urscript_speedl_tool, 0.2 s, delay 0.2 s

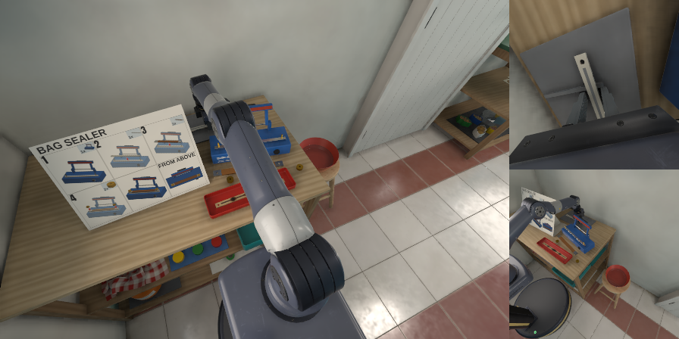R -206 700 750, -6 98 17, 37 18 -91, 28. Base. Head -22 54. Camera 724, 0 81 58, 100 0 0

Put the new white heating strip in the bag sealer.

speedl(in_tool([0.002, -0.003, 0.000, 0.00, 0.00, 0.00]), a=5)
rq_move(255)
set_base([0.000, 0.000, 0.00])
set_head([0.00, 0.00])
